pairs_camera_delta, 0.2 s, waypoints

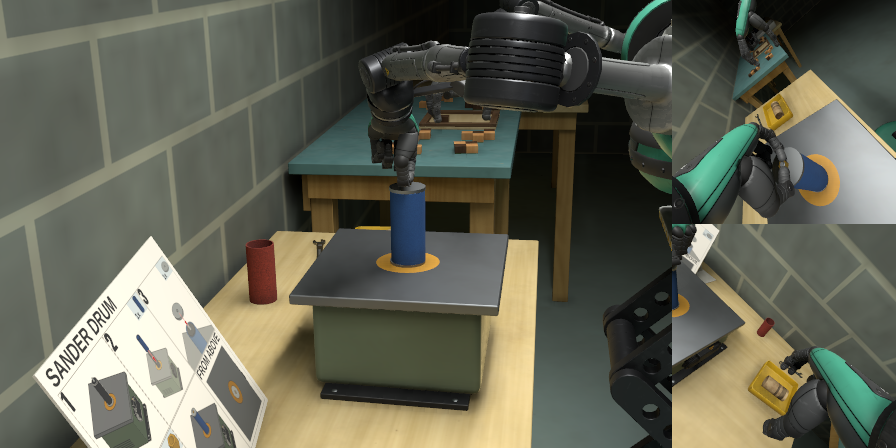R 236 -206 1613, 4 95 30, -100 2 8, 76, tips 15 1 125, 24 92 126, 6 92 125, -10 40 66, -22 39 59. L 107 -56 1324, 4 96 29, -14 29 -95, 1, tips 17 -35 105, 20 -58 108, 6 -45 63, -10 -43 56, -22 -42 51. Base. Camera 633, -4 -95 -30

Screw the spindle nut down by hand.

R: position x=+0 y=+0 z=+0 rotation rx=+0.1 ry=+0.0 rz=+0.0 grip=+1 thumb thumb_x=+0 thumb_y=-1 thumb_z=+0 index index_x=+0 index_y=+0 index_z=+0 middle middle_x=+0 middle_y=+0 middle_z=+0 ring ring_x=+0 ring_y=+0 ring_z=-1 little little_x=+1 little_y=+0 little_z=-1 | L: position x=+1 y=+0 z=+1 rotation rx=+1.4 ry=+26.4 rz=+7.6 grip=-1 thumb thumb_x=+2 thumb_y=-6 thumb_z=-3 index index_x=+1 index_y=+10 index_z=-5 middle middle_x=+0 middle_y=+1 middle_z=+1 ring ring_x=+0 ring_y=+0 ring_z=+0 little little_x=+0 little_y=+0 little_z=+0 | base forward=+0 left=+0 turn_left=+0.0
